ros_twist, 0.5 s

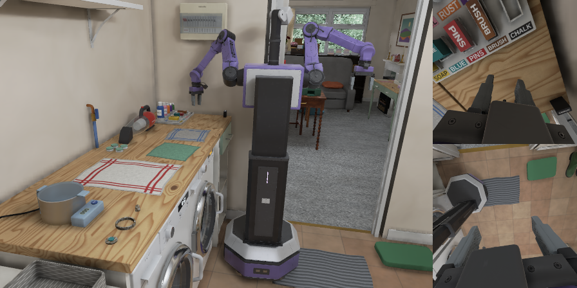R 76 -515 1210, 0 0 -100, 0 -100 0, 94. L 347 508 1018, 0 1 -100, 72 -70 0, 40. Base. Camera -1886 112 1509, 94 10 -33, 11 -99 1

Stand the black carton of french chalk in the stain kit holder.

right_twist: {linear: {x: 0.000, y: 0.000, z: 0.000}, angular: {x: 0.00, y: 0.00, z: 0.00}}
right_gripper: {position: 0.094}
left_twist: {linear: {x: 0.039, y: -0.114, z: 0.000}, angular: {x: -0.01, y: 0.00, z: -0.67}}
left_gripper: {position: 0.040}
cmd_vel: {linear: {x: 0.000, y: 0.000}, angular: {z: 0.000}}
